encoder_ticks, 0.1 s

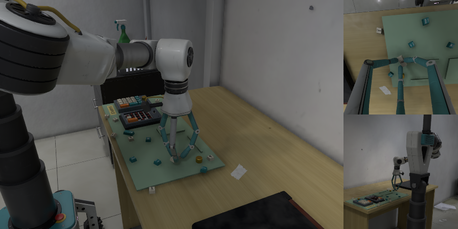R joints 54 67 -78 115 67 -76 -6, 473 -355 47, 0 0 -100, 57 82 0, 18, tips 0 -15 199, 14 9 199, -13 7 199. Torso joints 401. Base. Camera 222 -960 528, 32 82 -47, 93 -37 -2
2663,2809,1162,3352,2811,1180,1975,18,0,-15,199,14,9,199,-13,7,199,401,0,0,2048

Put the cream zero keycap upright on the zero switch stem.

2658,2774,1178,3411,2793,1129,2250,4,0,-14,198,10,6,198,-11,6,198,401,0,0,2048
